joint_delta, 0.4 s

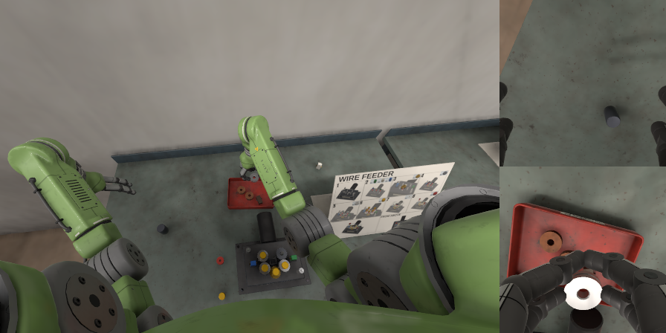R joints -16 -11 62 55 129 136 -134, 497 -76 139, 0 -1 -100, 16 -99 0, 0, tips 18 -4 146, 18 7 146, -18 23 147, -18 -23 146. L joints 34 -20 82 51 120 148 -155, 423 425 203, -1 0 -100, 49 -87 0, 126, tips 18 74 147, 18 -74 147, -18 -74 147, -18 74 147. Torso joints 843. Base. Head -8 58. Camera 110 -6 824, 52 -8 -85, -14 -99 0

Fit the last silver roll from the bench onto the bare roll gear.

R500492506505498503498500t500515492i500476487m500475490r500525490 L502491506505499502497500 B424483500 E499499
